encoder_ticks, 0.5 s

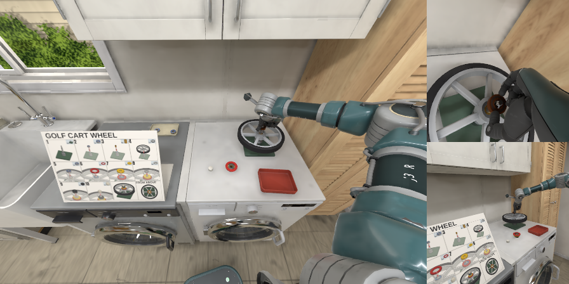R joints 106 60 -121 90 -123 72 -74, 609 -419 986, 13 5 -99, 42 -91 1, 17, tips 17 24 107, 18 69 107, 6 44 69, -10 40 61, -21 39 55. Torso joints 728. Base. Camera 132 -27 1452, 68 -19 -71, -27 -96 0
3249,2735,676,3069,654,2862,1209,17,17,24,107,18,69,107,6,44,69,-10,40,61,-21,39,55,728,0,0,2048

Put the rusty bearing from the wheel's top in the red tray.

3328,2753,689,3104,692,2949,1188,2,18,33,104,19,59,104,6,44,64,-10,41,57,-21,40,51,729,0,0,2048
